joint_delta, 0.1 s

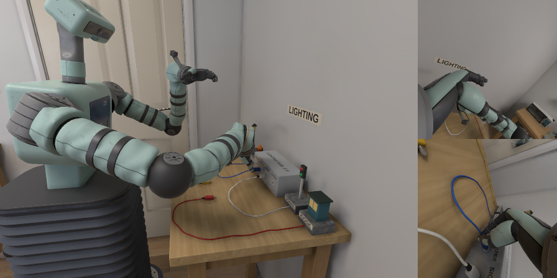R joints 68 38 -55 80 91 -55 -38, 617 -48 895, 49 0 -87, 0 100 0, 0, tips 15 31 104, 14 45 105, 6 37 55. L joints 59 20 -11 126 -148 84 -109, 430 -39 1226, -19 -97 -14, -98 19 0, 81, tips 13 10 103, 18 -89 104, 3 -89 105. Torso joints 229. Base. Camera 365 -728 1248, 13 94 -31, 99 -14 -2

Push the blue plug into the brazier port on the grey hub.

R504495503483508499487500t498515495i502487495m500500499 L499499500496502498498500 B500500500
